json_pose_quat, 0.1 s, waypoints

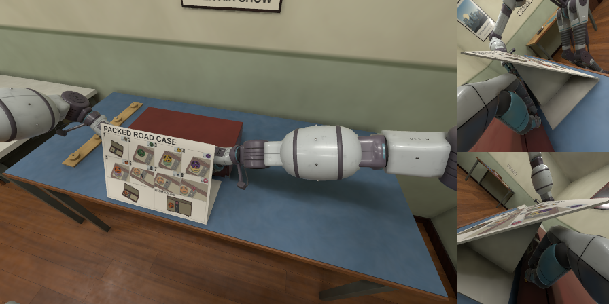R 592 219 88, 22 37 -90, 3 92 38, 2, tips 23 38 153, 26 64 153, 9 56 78. L 589 564 87, 18 -20 -96, 20 96 -17, 1, tips 24 -40 154, 25 -68 153, 9 -56 79. Base. Head 15 48. Camera 183 20 661, 65 17 -74, 25 -97 0
{"right": {"position": [0.592, 0.219, 0.088], "rotation": [0.103, 0.038, 0.975, 0.193], "gripper": 0.002, "thumb": [0.023, 0.038, 0.153], "index": [0.026, 0.064, 0.153], "middle": [0.009, 0.056, 0.078]}, "left": {"position": [0.589, 0.564, 0.087], "rotation": [0.101, 0.093, 0.986, -0.094], "gripper": 0.001, "thumb": [0.024, -0.040, 0.154], "index": [0.025, -0.068, 0.153], "middle": [0.009, -0.056, 0.079]}, "base": [0.000, 0.000, 0.000], "head": [0.253, 0.830]}

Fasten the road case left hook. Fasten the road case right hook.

{"right": {"position": [0.591, 0.219, 0.092], "rotation": [0.104, 0.045, 0.976, 0.188], "gripper": 0.014, "thumb": [0.021, 0.031, 0.153], "index": [0.023, 0.080, 0.155], "middle": [0.009, 0.055, 0.085]}, "left": {"position": [0.589, 0.562, 0.092], "rotation": [0.100, 0.091, 0.987, -0.088], "gripper": 0.013, "thumb": [0.021, -0.032, 0.153], "index": [0.023, -0.083, 0.155], "middle": [0.009, -0.055, 0.088]}, "base": [0.000, 0.000, 0.001], "head": [0.250, 0.829]}
